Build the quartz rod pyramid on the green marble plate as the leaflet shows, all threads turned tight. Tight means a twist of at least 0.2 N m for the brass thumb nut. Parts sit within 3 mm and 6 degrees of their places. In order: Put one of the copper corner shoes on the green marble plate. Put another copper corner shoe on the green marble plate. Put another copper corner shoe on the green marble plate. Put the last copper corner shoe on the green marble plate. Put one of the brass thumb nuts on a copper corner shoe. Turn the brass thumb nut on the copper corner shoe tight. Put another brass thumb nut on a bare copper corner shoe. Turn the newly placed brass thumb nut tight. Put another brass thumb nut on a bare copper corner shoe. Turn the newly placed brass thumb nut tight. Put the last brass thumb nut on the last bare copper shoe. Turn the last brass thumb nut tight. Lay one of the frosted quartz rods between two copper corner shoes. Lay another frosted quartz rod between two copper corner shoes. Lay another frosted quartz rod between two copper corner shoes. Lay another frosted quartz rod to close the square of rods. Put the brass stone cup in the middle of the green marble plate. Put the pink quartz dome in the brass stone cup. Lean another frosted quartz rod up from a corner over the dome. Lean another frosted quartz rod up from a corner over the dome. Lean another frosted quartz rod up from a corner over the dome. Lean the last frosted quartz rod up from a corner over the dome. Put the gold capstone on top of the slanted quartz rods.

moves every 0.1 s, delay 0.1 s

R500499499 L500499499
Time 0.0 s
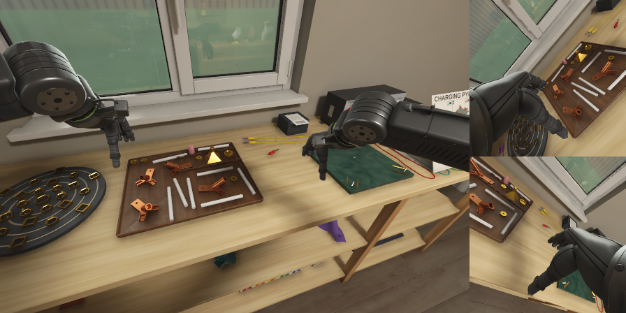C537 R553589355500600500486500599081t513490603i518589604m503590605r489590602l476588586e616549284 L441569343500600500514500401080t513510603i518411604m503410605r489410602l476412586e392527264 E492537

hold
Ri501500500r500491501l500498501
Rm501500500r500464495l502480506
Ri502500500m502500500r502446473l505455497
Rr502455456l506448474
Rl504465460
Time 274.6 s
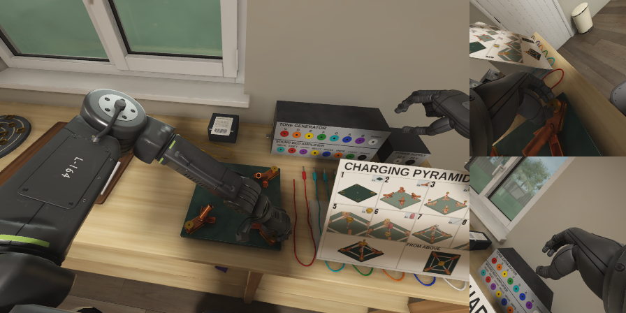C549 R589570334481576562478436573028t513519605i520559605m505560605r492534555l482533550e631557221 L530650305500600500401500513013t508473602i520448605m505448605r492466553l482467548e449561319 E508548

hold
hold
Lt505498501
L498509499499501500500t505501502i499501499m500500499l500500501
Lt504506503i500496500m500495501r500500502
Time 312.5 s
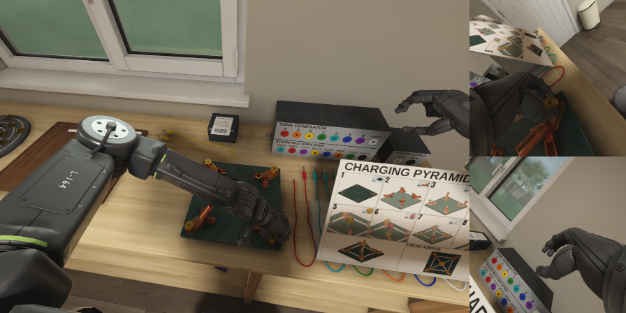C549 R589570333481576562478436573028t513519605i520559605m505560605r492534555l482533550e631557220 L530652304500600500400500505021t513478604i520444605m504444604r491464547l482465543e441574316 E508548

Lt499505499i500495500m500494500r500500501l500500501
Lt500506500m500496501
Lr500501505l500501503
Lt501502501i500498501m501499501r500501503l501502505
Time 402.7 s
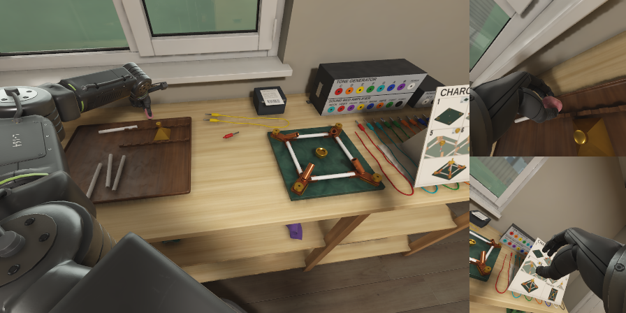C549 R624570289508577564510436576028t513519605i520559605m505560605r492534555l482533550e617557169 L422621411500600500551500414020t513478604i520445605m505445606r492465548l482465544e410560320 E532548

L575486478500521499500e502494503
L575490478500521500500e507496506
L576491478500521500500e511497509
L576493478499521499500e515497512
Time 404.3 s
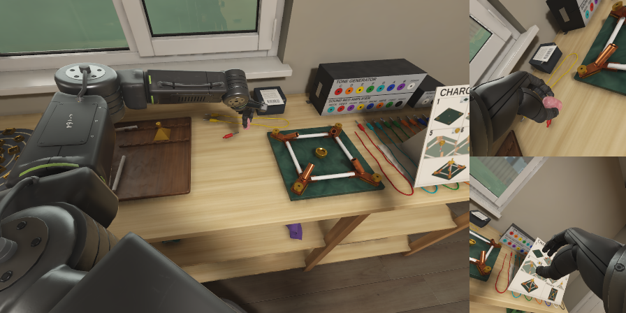C549 R624570289508577564510436576028t513519605i520559605m505560605r492534555l482533550e616557168 L515615386500600500467500406019t513478604i520446605m505445605r492464548l481465543e437558335 E532548

L574505478500521499500e555501509
L574506478500520499500
L574506478500520499500
L574507478500520499500
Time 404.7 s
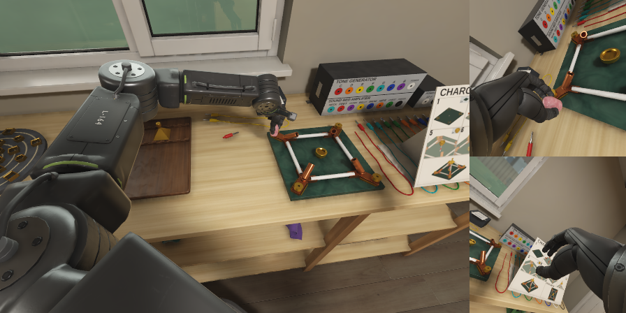C549 R624570289508577564510436576028t513519605i520559605m505560605r492534555l482533550e616557168 L538616379500600500447500415019t513478604i520446605m505445605r492464548l481465543e454558338 E532548

L573509479500520499500
L568510480500519499500e560511491
L561511482500517499500e555511488
L549511485501513499500
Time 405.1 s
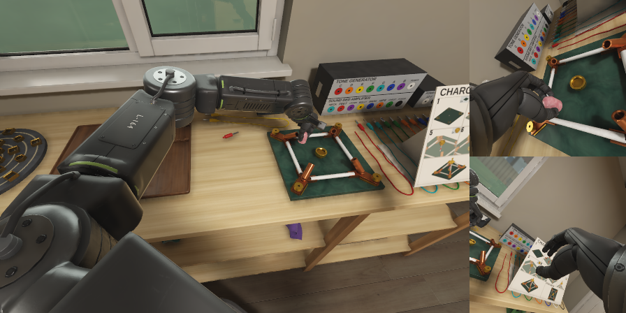C549 R624570289508577564510436576028t513519605i520559605m505560605r492534555l482533550e616557168 L561619373500600499430499429019t513478604i520446605m505445605r492464548l481465543e472561337 E532548

L537511489501509499500
L524510493501506499500
L514509496
hold
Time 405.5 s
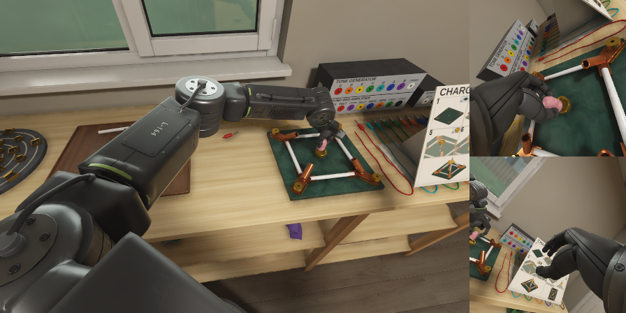C549 R624570289508577564510436576028t513519605i520559605m505560605r492534555l482533550e616557168 L574623369500600500422500438019t513478604i520446605m505445605r492464548l481465543e485564334 E532548

hold
hold
L499500499
hold
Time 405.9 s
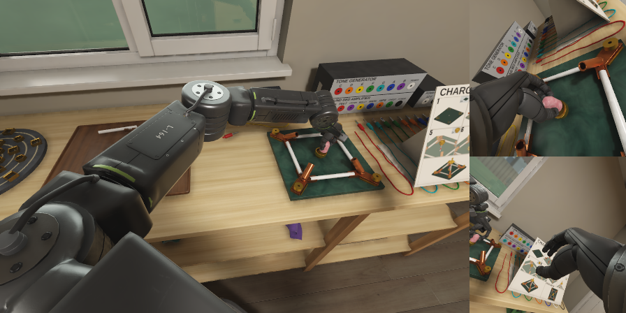C549 R624570289508577564510436576028t513519605i520559605m505560605r492534555l482533550e616557168 L577624369500600500421500439019t513478604i520446605m505445605r492464548l481465543e487565333 E532548

Lt499491498r500499499
hold
hold
L498499500
L497499500
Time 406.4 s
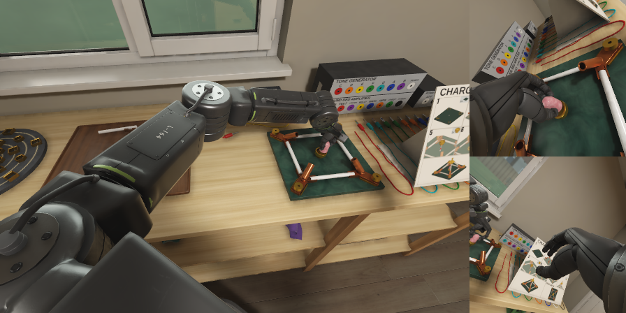C549 R624570289508577564510436576028t513519605i520559605m505560605r492534555l482533550e616557168 L577624369500600500421500439019t512478604i520446605m505445605r492463547l481465543e487565333 E532548

hold
hold
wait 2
L497499500500500501500
L495500500500500502500t502491498
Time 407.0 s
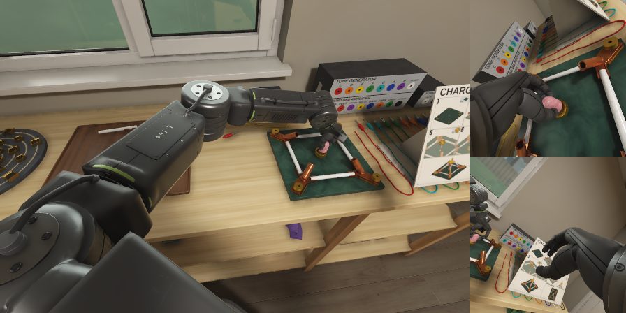C549 R624570289508577564510436576028t513519605i520559605m505560605r492534555l482533550e616557168 L576624369500600500421500439019t512478604i520446605m505445605r492463547l481465543e486565333 E532548

L495501500
L496503500
L498505500
L498506500
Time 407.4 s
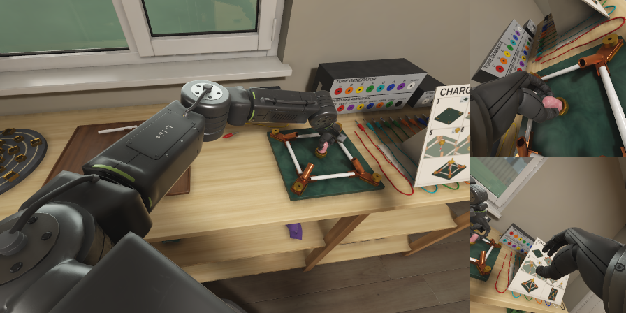C549 R624570289508577564510436576028t513519605i520559605m505560605r492534555l482533550e616557168 L575625369499600500421499439019t513478604i520446605m505445605r492463547l481465543e486566333 E532548

L499506499
L499505499
L499504499
hold
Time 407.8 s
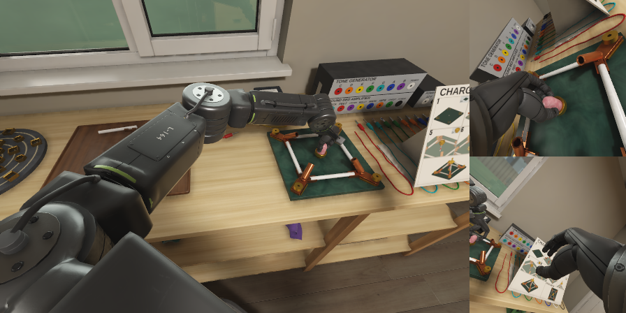C549 R624570289508577564510436576028t513519605i520559605m505560605r492534555l482533550e616557168 L575627369498600500421499439019t513478604i520446605m505445605r492463547l481465543e487567333 E532548

hold
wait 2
L498498500t500495499i499502500m500502499
Lt500501500i500501500m500501500
Li500499500m500499500
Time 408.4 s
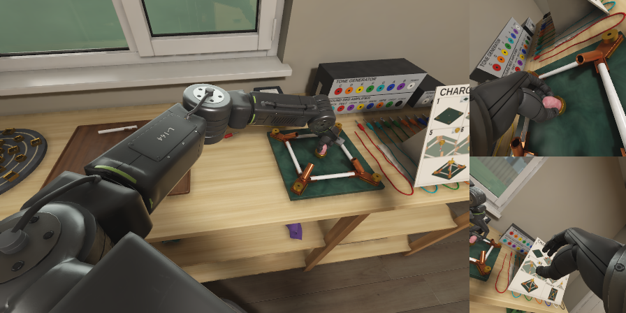C549 R624570289508577564510436576028t513519605i520559605m505560605r492534555l482533550e616557168 L575628369499600500421499439020t513478604i520445605m505445605r492463547l481465543e487567333 E532548

Lt500502500i500498500m500498500
Lt500502500i500497500m500497500
Lt500503500i500497500m500497500
L499499499t500504500i500496500m500495500r500502502l500501503
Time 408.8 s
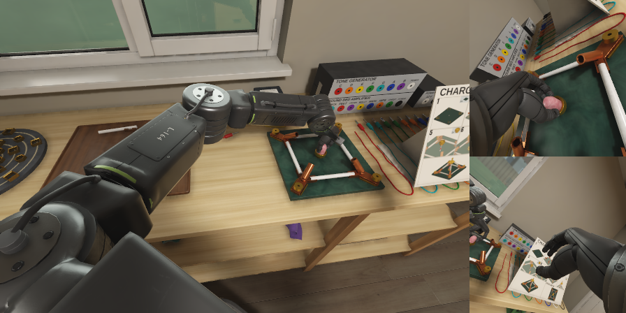C549 R624570289508577564510436576028t513519605i520559605m505560605r492534555l482533550e616557168 L575627369499600500421499439025t513480605i520443605m505443605r492463547l481465543e487567333 E532548

Li500496500r500501503
Lr500502506l501501505
Li500498500r500501503
L498498499r500502503l500500502
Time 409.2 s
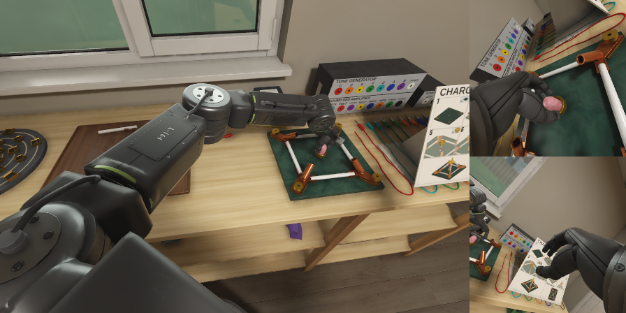C549 R624570289508577564510436576028t513519605i520559605m505560605r492534555l482533550e616557168 L575627369499600500421499439032t513483605i520439605m505438605r492465550l481466546e487567333 E532548

L498492499r500501503l500500501
L497485500500499500500l500500501
L487478502500498500500
L473474505500496500500t500497500i500503500m500503500r500499501l501501502e474482510
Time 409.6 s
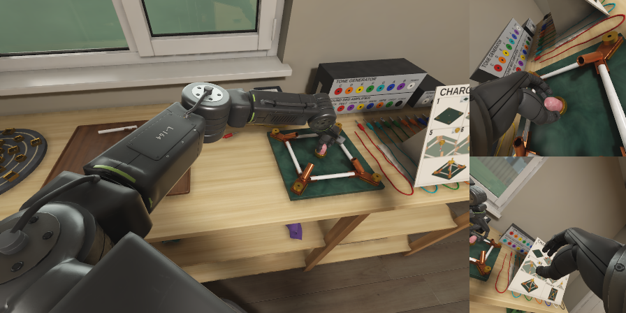C549 R624570289508577564510436576028t513519605i520559605m505560605r492534555l482533550e616557168 L575626369499600500421499439033t513484605i520438605m505438605r492467554l482466548e486566333 E532548

L454475509500493500500t500495500i500505500m500505500e458481514
L439478511500490500500m500505500r500500501e446481514
L430484513499488500500t500495500i500504500m500504500e436486510
L425488513499487500500t500496499i500502500m500502499e435489508
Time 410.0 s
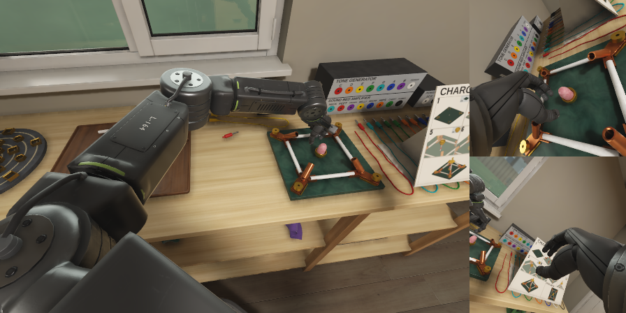C549 R624570289508577564510436576028t513519605i520559605m505560605r492534555l482533550e616557168 L565618371499600501425499434025t513480605i520442605m505442606r492466555l482467550e475560337 E532548

L423491514499487500500t499499500m500501500e434491502
L423494514500487500500t500498500i500501500m500502500
L423495514500487500500t500494499i499503499m500504499r500500498l500500498
L423496514500486500500t500499500i500501500m500501500r500499500l499500500
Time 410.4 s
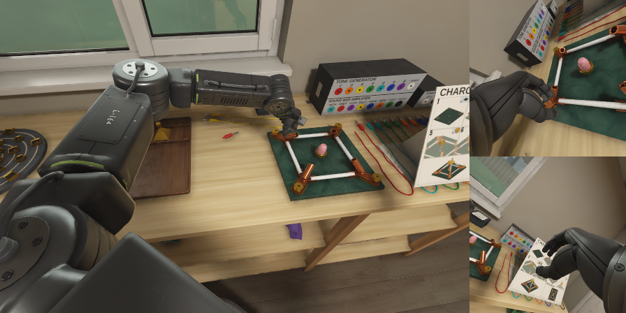C549 R624570289508576564510436576028t513519605i520559605m505560605r492534555l482533550e616557168 L539615376499600500436500423019t513477604i520444605m505445605r492467556l483467550e450557338 E532548

L422497514499486500500t500501500m500499500l499500500
L422498515499486500500i500499501r500500501l500500501
L422499515499486500500e447498480
L423500514500487501500
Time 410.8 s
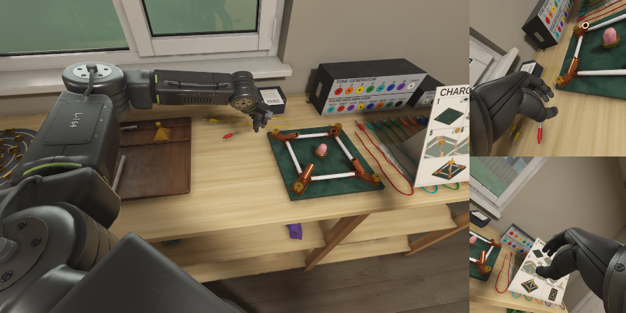C549 R624570289508576564510436576028t513519605i520559605m505560605r492534555l482533550e616557168 L519614380500600500446500416018t513476604i520445605m505445605r492466555l482467550e436557335 E532548

L423500514500487501500
L423500514500487501500
L423500514500486500500
L424501514500486500500
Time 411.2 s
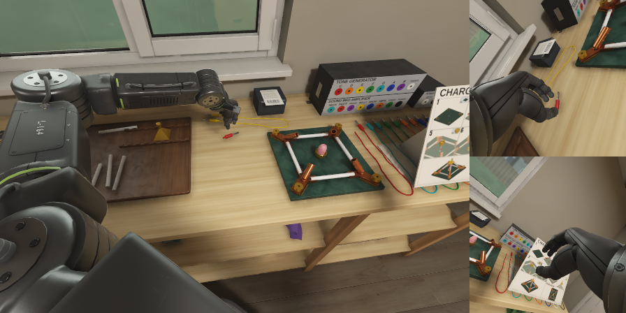C549 R624570289508577564510436576028t513519605i520559605m505560605r492534555l482533550e616557169 L492615386499600500460500408019t513477604i520445606m505445605r492466556l482467550e417558325 E532548

L424501514500486500500
L424501514500487500500
L424502514500487500500
L423502514500487500500
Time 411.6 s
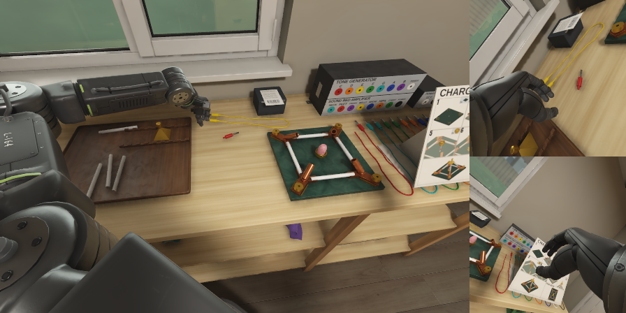C549 R624570289508577564510436576028t513519605i520559605m505560605r492534555l482533550e617557169 L472615390500600500473500404019t513477604i520445606m505445605r492466556l482467550e409559319 E532548

L424503514500486500500
L424503514500486501500
L424503514500486501500
L424503514501487501500
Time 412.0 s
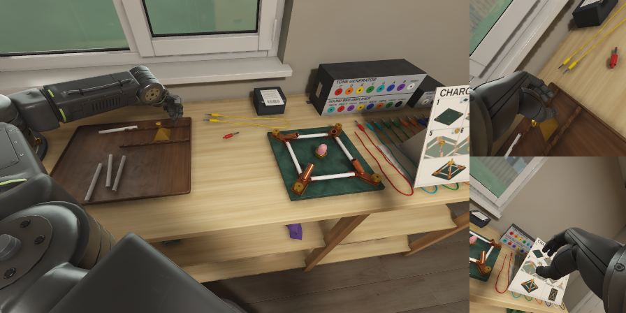C549 R624570289508577564510436576028t513519605i520559605m505560605r492534555l482533550e617557169 L446616395500600499488499401019t513477604i520445606m505445605r492466556l482467550e400559310 E532548

L424503513501487500500
L424504513501487500500
L424504513500486500500
L424505514500486500500
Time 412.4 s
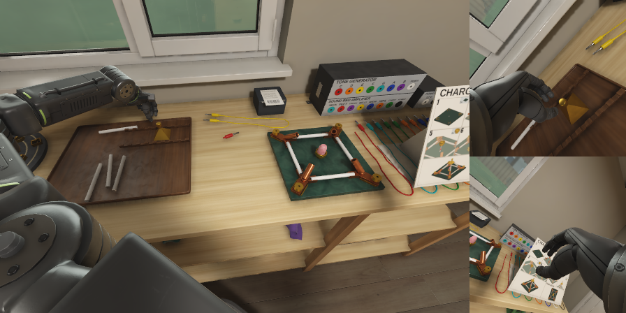C549 R624570289508577564510436576028t513519605i520559605m505560605r492534555l482533550e617557169 L425617399500600500501500400019t513477604i520445606m505445605r492466556l482467550e398559307 E532548

L424505514500486501500
L426506514501487501500
L431508512501488501500
L439510511501490501500
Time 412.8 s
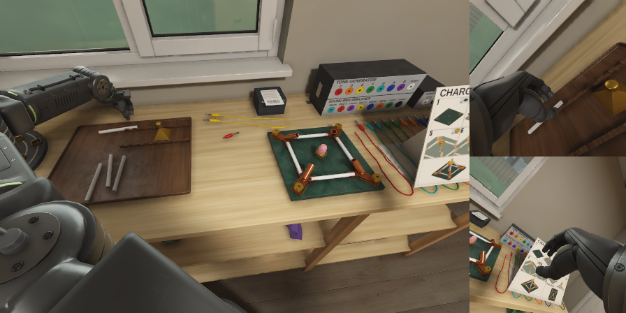C549 R624570289508577564510436576028t513519605i520559605m505560605r492534555l482533550e617557169 L402619404501600499515499401019t513477604i520445606m505445605r492466556l482467550e399559308 E532548

L456515507
L474519504
L489518502
L496515500
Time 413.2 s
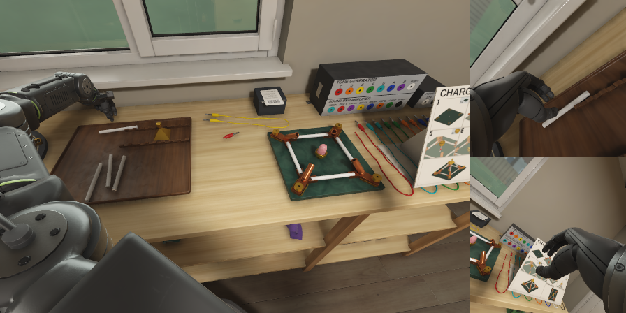C549 R624570289508577564510436576028t513519605i520559605m505560605r492534555l482533550e617557169 L386624406501600499523499403019t513477604i520445606m505445605r492466556l482467550e403561312 E532548

L499509500500499500500
hold
hold
hold
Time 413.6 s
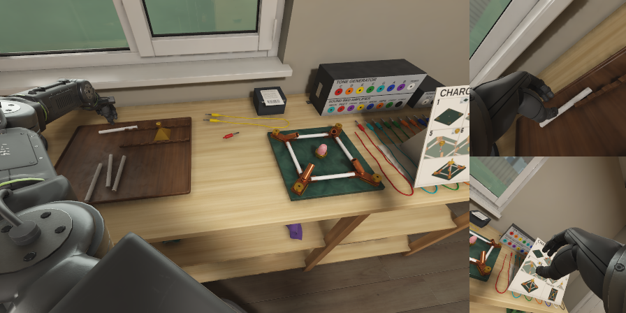C549 R624570289508577564510436576028t513519605i520559605m505560605r492534555l482533550e617557169 L385628407500600500524500403019t513477604i520445606m505445605r492466556l482467550e404563314 E532548

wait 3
L501499499
L502499498
hold
hold
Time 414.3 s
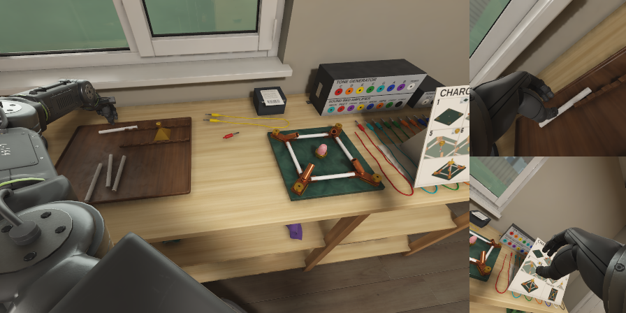C549 R624570289508577564510436576028t513519605i520559605m505560605r492534555l482533550e617557169 L385628407500600499524499403019t513477604i520445606m505445605r492466556l482467550e404563314 E532548

hold
hold
L501507498
L501515498501501501500
L501523498
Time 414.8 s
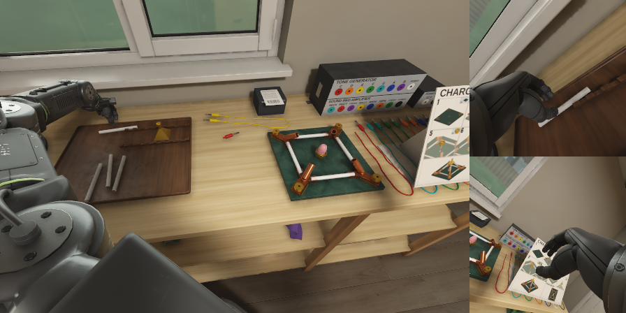C549 R624570289508577564510436576028t513519605i520559605m505560605r492534555l482533550e617557169 L385629407500600500524499403019t513477604i520445606m505445605r492466556l482467550e404563314 E532548

L500525498
L501522498
L500517498t500498500i500504499m500503500
L500511499t500495500i500506500m500505500
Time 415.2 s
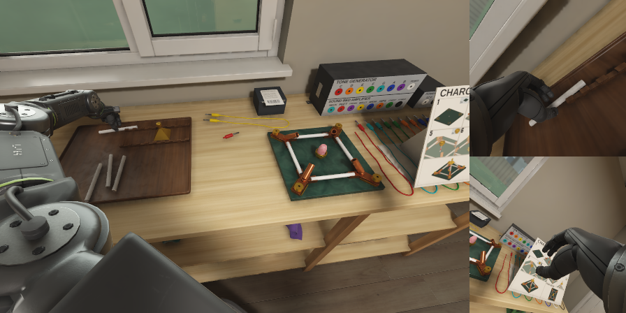C549 R624570289508577564510436576028t513519605i520559605m505560605r492534555l482533550e617557169 L386636406500600500524500403019t513477604i520445606m505445605r492466556l482467550e406565315 E532548

L500506499
Lt500496500i500505500m500505500
Lt500496500i500506500m500505500
Lt500501500m500505500
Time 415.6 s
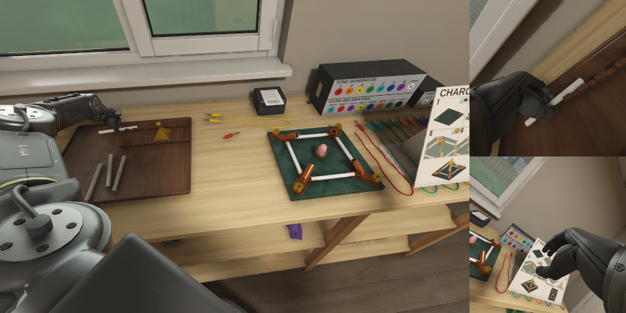C549 R624570289508577564510436576028t513519605i520559605m505560605r492534555l482533550e617557169 L385638406500600500524501403010t513473604i520450606m505450605r492466556l482467550e407567316 E532548

Lt500497499i500503499m500501499
Lt500492498i499504498m500502498r500500498l500500498
L501500499t500491497l501500498
L501495499t500491498i499505498m500503499r500500497
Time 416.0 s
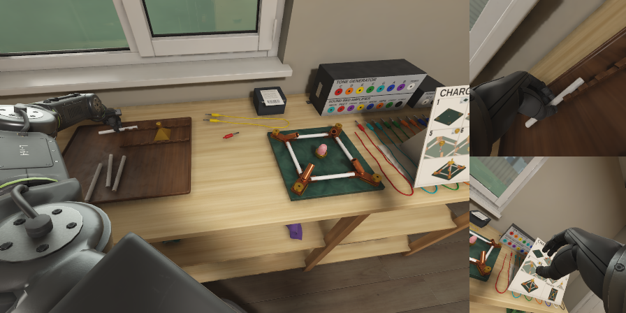C549 R624570289508577564510436576028t513519605i520559605m505560605r492534555l482533550e617557169 L385638407500600501524501403008t513472604i520451606m505451605r492466555l482467549e407567316 E532548

L500490499m500504499l501500498
L500483499i499506498r500500498
L500479498t501492498r500500498l500500498
L500482498
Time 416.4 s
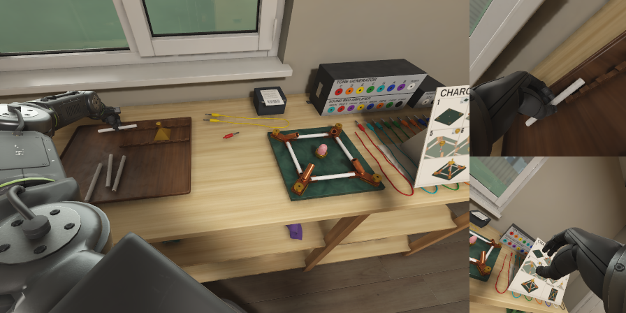C549 R624570289508577564510436576028t513519605i520559605m505560605r492534555l482533550e617557168 L386636406499600500524500403007t513472605i520452606m506451606r492466552l483467547e406566316 E532548

Lr500500498l500500498
hold
hold
R500500499 Lr499499499l500499499
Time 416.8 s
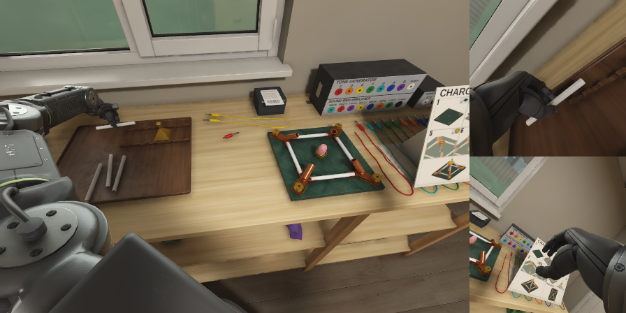C549 R624570289508577564510436576028t513519605i520559605m505560605r492534555l482533550e617557169 L386632406500600500524500403007t513472605i520452606m506451605r492467550l482467545e405564314 E532548

hold
L500497499
L501491499i499504498r500499499l500499499
L502484499
L510476497500500498500
L520472494499499497500
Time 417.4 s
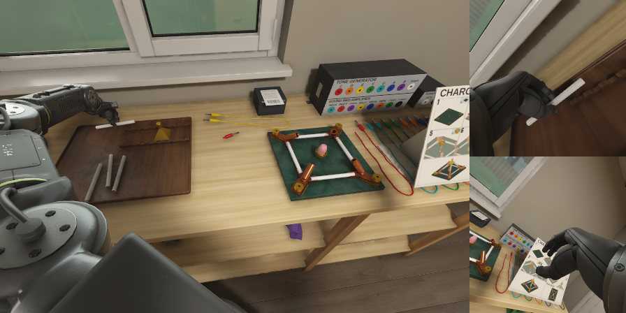C549 R624570289508577564510436576028t513519605i520559605m505560605r492534555l482533550e617557169 L386630406500600500524500403007t513472605i520452605m506451605r492465549l482466544e404563314 E532548

L538473489498498493500
L554478486497498490500
L566482483496497488500
L572486482496497487500
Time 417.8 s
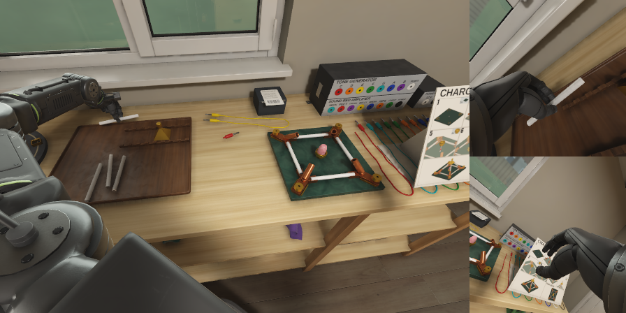C549 R624570289508577564510436576028t513519605i520559605m505560605r492534555l482533550e617557169 L395623404505600499525497403007t513472605i520452605m506451605r492465549l482466544e400560309 E532548

L574488481495497487500t502491497i499504499m499504498r500499499
L575490481495497486500
L574491481495497486500
L574492481494497486500
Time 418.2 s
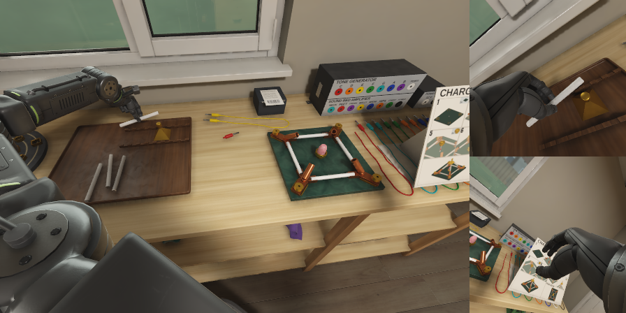C549 R624570289508577564510436576028t513519605i520559605m505560605r492534555l482533550e617557169 L418619399518598495527490404007t513472604i520451605m505452605r492464548l482466543e398559307 E532548

L575493481494497486500
L575494481494497486500
L575495481494497486500
L575495480494497486500
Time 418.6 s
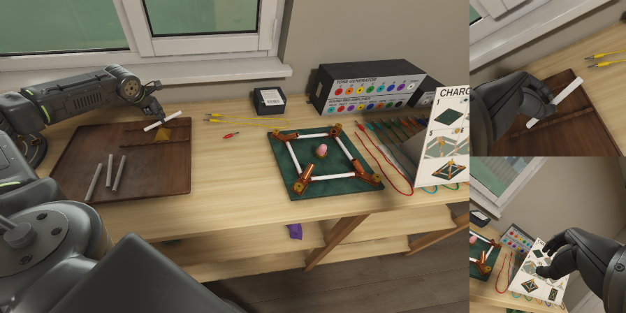C549 R624570289508577564510436576028t513519605i520559605m505560605r492534555l482533550e617557169 L441617394533594490529480406007t514471604i520451606m505452605r492464548l482466543e399559309 E532548

L575495480494498486500
L574495481494498487500e517501520
L574495481494498487500e519501521
L574495481494497487500e523500523
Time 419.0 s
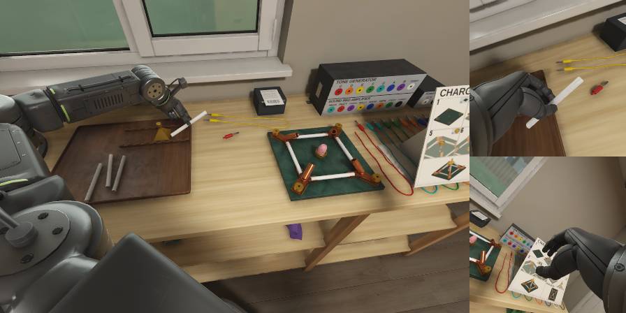C549 R624570289508577564510436576028t513519605i520559605m505560605r492534555l482533550e617557169 L465616388546588486528471409007t514471604i520451606m505452605r492464548l482466543e403560314 E532548

L574495481494497487500
L574496481494497487500
L574496481494498487500t500493498
L574496481494498487500
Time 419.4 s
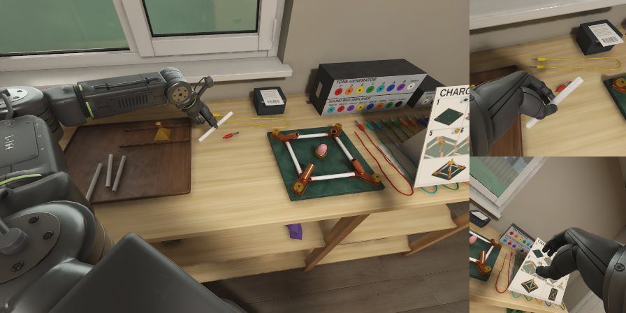C549 R624570289508577564510436576028t513519605i520559605m505560605r492534555l482533550e617557169 L488614382558580482526461412007t514471604i520451606m505452605r492464548l482466543e411561321 E532548

L574497480494498487500
L574498480493498487500e537505522
L574497481493498486500e541505522
L574497481493498486500
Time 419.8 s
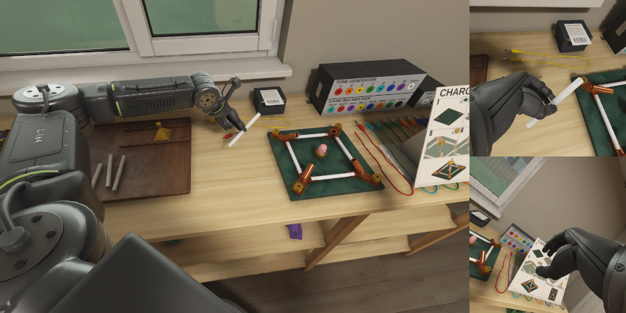C549 R624570289508577564510436576028t513519605i520559605m505560605r492534555l482533550e617557169 L511613376568570479522452415007t513471604i520451606m505452605r492464548l482466543e421563328 E532548

L574498481494498487500
L574498480494498487500
L574499480494498487500
L572499481493498487500e553512512
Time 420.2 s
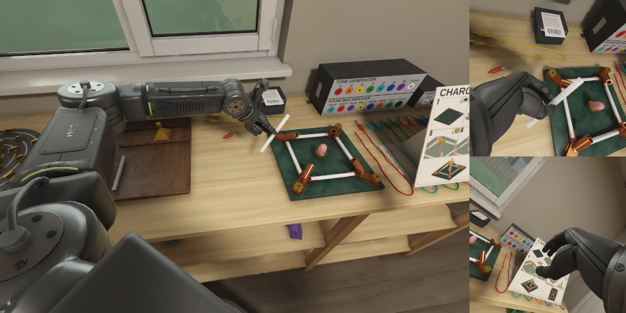C549 R624570289508577564510436576028t513519605i520559605m505560605r492534555l482533550e616557168 L535612371578558475517443419007t513471604i520451606m505452605r492464548l482466543e435565334 E532548

L568500482494498488500
L561500483494498489500
L550501486496499491500
L539502488497499493500
